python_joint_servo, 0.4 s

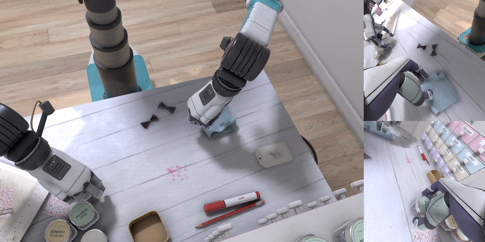R joints 71 46 -79 91 73 -46 0, 599 -133 783, 0 1 -100, 71 70 1, 64, tips 15 8 122, 24 87 123, 6 87 123, -8 31 78, -18 32 70. L joints 55 43 -49 96 75 -88 -50, 516 196 795, 3 32 -95, -1 95 32, 32, tips 15 -24 122, 24 -71 123, 6 -71 123, -8 -31 78, -18 -32 70. Torso joints 326. Camera 823 -4 1405, -45 18 -88, 30 95 5
right.servo_j([1.245, 0.795, -1.376, 1.594, 1.269, -0.808, 0.005])
right.gripper.move(0.064)
right.move_thumb(0.015, 0.008, 0.122)
right.move_index(0.024, 0.087, 0.123)
right.move_middle(0.006, 0.087, 0.123)
right.move_ring(-0.008, 0.031, 0.078)
right.move_little(-0.018, 0.032, 0.070)
left.servo_j([0.958, 0.750, -0.860, 1.679, 1.305, -1.543, -0.865])
left.gripper.move(0.032)
left.move_thumb(0.015, -0.024, 0.122)
left.move_index(0.024, -0.071, 0.123)
left.move_middle(0.006, -0.071, 0.123)
left.move_ring(-0.008, -0.031, 0.078)
left.move_little(-0.018, -0.032, 0.070)
torso.move(0.326)

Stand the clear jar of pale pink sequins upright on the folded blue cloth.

right.servo_j([1.239, 0.794, -1.376, 1.587, 1.267, -0.801, -0.001])
right.move_thumb(0.015, 0.009, 0.122)
right.move_index(0.024, 0.087, 0.122)
right.move_ring(-0.009, 0.031, 0.078)
right.move_little(-0.017, 0.032, 0.070)
left.servo_j([0.928, 0.775, -0.782, 1.629, 1.445, -1.511, -0.941])
left.move_ring(-0.008, -0.031, 0.077)
left.move_little(-0.018, -0.033, 0.071)
